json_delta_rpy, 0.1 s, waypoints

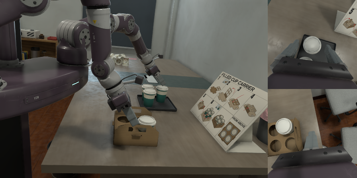R 347 150 153, 51 19 -84, 42 -90 6, 0. L 288 792 142, 53 35 -77, 55 -83 0, 90. Base. Camera 549 -488 493, -31 90 -31, 93 35 10

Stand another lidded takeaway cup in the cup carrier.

{"right": {"position": {"x": -0.5, "y": -0.6, "z": -0.3}, "rotation": {"roll": -0.2, "pitch": 0.0, "yaw": 0.2}}, "left": {"position": {"x": 17.1, "y": 10.8, "z": -44.5}, "rotation": {"roll": 0.0, "pitch": 0.0, "yaw": -0.5}, "grip": 0.99}, "base": {"forward": -0.1, "left": 0.0, "turn_left": 0.0}}
